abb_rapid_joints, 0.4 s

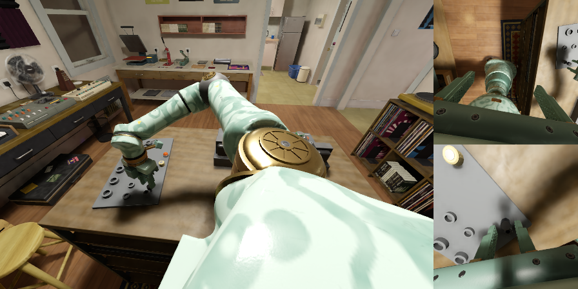R joints 101 62 -118 103 -115 79 115, 435 -348 67, 0 0 -100, -99 12 0, 33. L joints 135 10 -104 87 163 -106 104, 409 13 376, 0 0 -100, 0 -100 0, 110. Torso joints 381. Base. Head -72 39. Camera 73 -73 550, 24 -74 -63, -95 -31 0
T_ROB_R: MoveAbsJ [101.1,62.3,-118.4,103.3,-114.7,79.2,115.3], vmax, fine, tool0;
T_ROB_R: g_MoveTo 33.1;
T_ROB_L: MoveAbsJ [135.0,10.2,-104.3,86.6,163.3,-106.4,104.2], vmax, fine, tool0;
T_ROB_L: g_MoveTo 110.0;
Set_torso [380.8];
Set_base [0.0,0.0,0.0];
Set_head [-72.0,39.1];

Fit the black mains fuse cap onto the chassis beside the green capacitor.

T_ROB_R: MoveAbsJ [98.8,61.6,-118.2,102.2,-115.0,77.0,116.2], vmax, fine, tool0;
